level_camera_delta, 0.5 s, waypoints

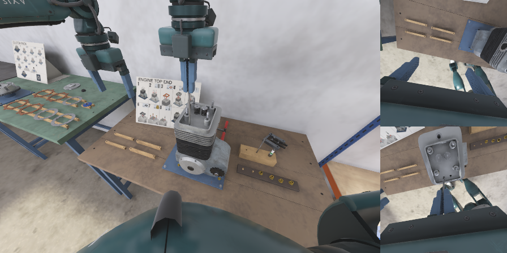R -3 147 307, 1 100 -1, 94 -1 -34, 4. L -244 196 386, 0 100 0, 94 0 -34, 110. Base. Head -7 43. Camera 582, 0 68 73, 100 0 0

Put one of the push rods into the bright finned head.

R501549500500500500497 L500500500 B500500500 E501500
